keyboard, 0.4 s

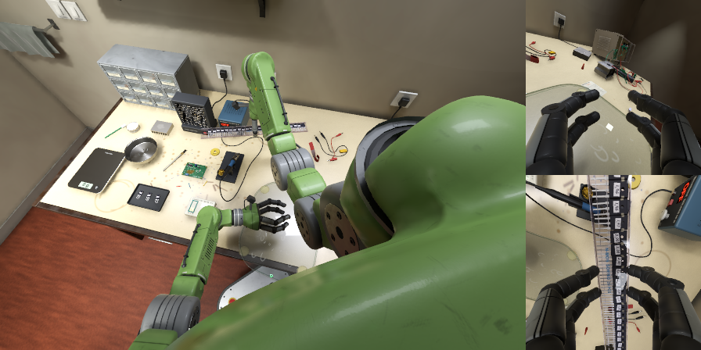R -13 624 560, 0 100 0, -8 0 100, 37, tips 18 -27 145, 18 26 146, -18 27 146, -18 -26 146. L 75 725 248, 98 16 11, 17 -42 -89, 40, tips 18 28 147, 18 -28 146, -18 -28 146, -18 28 147. Head -32 60. Camera 843, 0 87 49, 100 0 0

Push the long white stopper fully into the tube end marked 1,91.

R> d4 r1 w3 q4 x15 L> d78 f4 s31 i11 e13 j11
